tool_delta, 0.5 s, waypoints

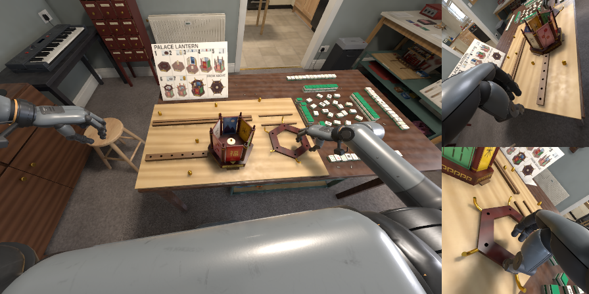R 393 569 377, -1 100 4, -58 -4 82, 49, tips 17 14 124, 27 79 124, 6 79 124, -13 40 67. L -400 380 277, 0 100 2, -73 1 -69, 17, tips 16 -30 124, 25 -63 125, 6 -64 124, -13 -40 66. Base. Head -8 58. Camera 645, 0 84 53, 100 0 0

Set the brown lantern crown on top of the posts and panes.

R501495536501500502500t500501500i500499500m500499500r500500500 L501500501500500501499t500499500i500500500m500500500r500500499 B500500500
